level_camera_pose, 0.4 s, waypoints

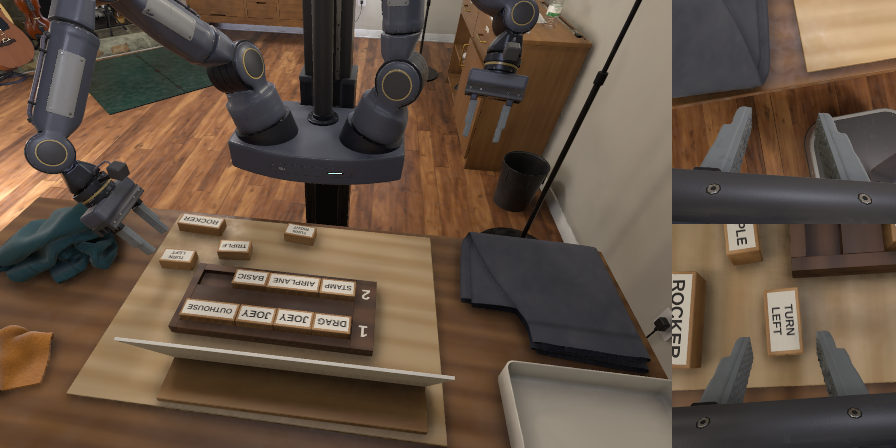R -352 546 542, 55 84 -5, -9 0 -100, 50. L 312 399 714, -19 86 -48, -93 0 37, 50. Base. Camera 629, 1 68 73, 100 -2 0
R412637385555584495491500400050 L578600429481586452407500537050 B500500500

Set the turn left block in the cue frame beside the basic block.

R419648385554584496492500400010
